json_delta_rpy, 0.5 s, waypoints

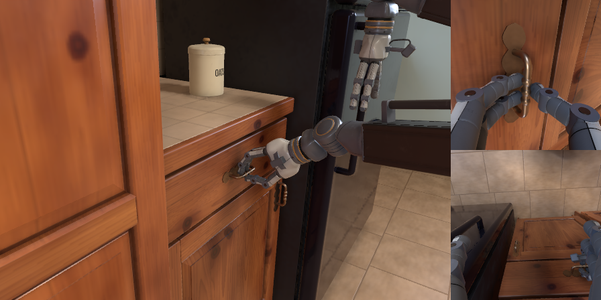R 597 -305 237, 0 0 -100, 0 100 0, 126, tips 0 -75 146, 12 74 147, -12 74 147. L 810 -116 50, 82 0 -57, -57 -1 -82, 4, tips 0 12 145, 12 -10 147, -12 -10 147. Camera 408 579 426, 52 -77 -37, -82 -57 2

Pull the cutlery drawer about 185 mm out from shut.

{"right": {"position": {"x": 0.2, "y": 0.0, "z": -0.2}, "rotation": {"roll": 0.0, "pitch": -0.1, "yaw": 0.0}}, "left": {"grip": 0.00, "thumb": {"thumb_x": 0.0, "thumb_y": -25.3, "thumb_z": -14.4}, "index": {"index_x": 0.0, "index_y": 21.1, "index_z": -10.8}, "middle": {"middle_x": 0.0, "middle_y": 20.7, "middle_z": -10.8}}}
